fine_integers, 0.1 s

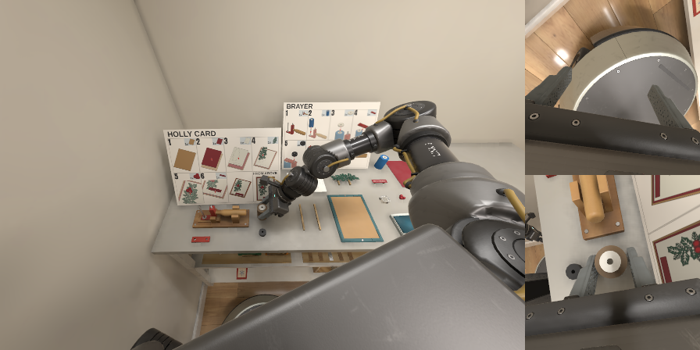R 434 -151 865, 21 54 -82, 93 -36 0, 42. L 114 250 378, 12 -23 -97, 36 -89 26, 110. Head -22 49. Camera 123 -29 1445, 61 -25 -75, -37 -93 0
43357,-15149,86504,-22288,-15365,-7071,4154,11394,25047,37811,28339,5588,1015,11000,-3811,8486

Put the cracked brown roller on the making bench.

43355,-15152,86414,-22306,-15366,-7082,5652,11381,25063,37807,28336,5605,1017,11000,-3808,8487
